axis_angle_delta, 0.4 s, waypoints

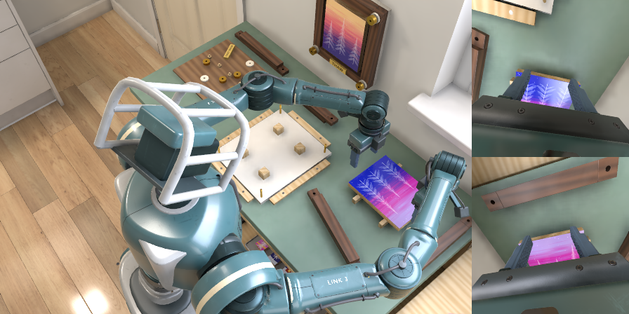R 608 -183 76, 0 1 -100, -99 -14 0, 70. L 579 43 81, -1 -1 -100, 99 15 -1, 70. Base. Camera -71 -565 1261, 23 54 -81, 88 -48 -7

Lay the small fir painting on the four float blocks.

right position: 0.6 0.4 -3.4; rotation: 0.00 0.10 0.99 0.5
left position: 0.3 -0.2 -3.7; rotation: -0.14 0.93 -0.34 0.1
base: 0.0 0.0 0.0
